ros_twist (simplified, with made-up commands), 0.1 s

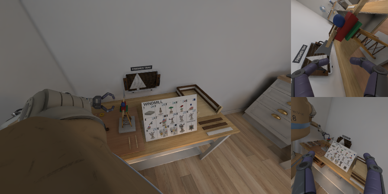R 382 -259 456, 5 100 -7, 95 -3 30, 126, tips 0 -74 146, 0 74 147. L 247 598 223, 89 -28 -36, -46 -40 -79, 48, tips 0 33 130, 0 -32 131. Base. Head 48 41. Camera 70 63 724, 50 56 -66, 74 -67 0

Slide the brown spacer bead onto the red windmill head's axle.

right_twist: {linear: {x: 0.002, y: 0.003, z: 0.000}, angular: {x: 0.00, y: 0.00, z: 0.00}}
right_gripper: {position: 0.126}
right_thumb: {thumb_x: 0.000, thumb_y: 0.000, thumb_z: 0.000}
right_index: {index_x: 0.000, index_y: 0.000, index_z: 0.000}
left_twist: {linear: {x: -0.107, y: -0.004, z: -0.121}, angular: {x: -0.67, y: 0.84, z: 0.19}}
left_gripper: {position: 0.048}
left_thumb: {thumb_x: 0.000, thumb_y: 0.000, thumb_z: 0.000}
left_index: {index_x: 0.000, index_y: 0.000, index_z: 0.000}
cmd_vel: {linear: {x: 0.000, y: 0.000}, angular: {z: 0.00}}
head: {pan: 0.00, tilt: 0.00}
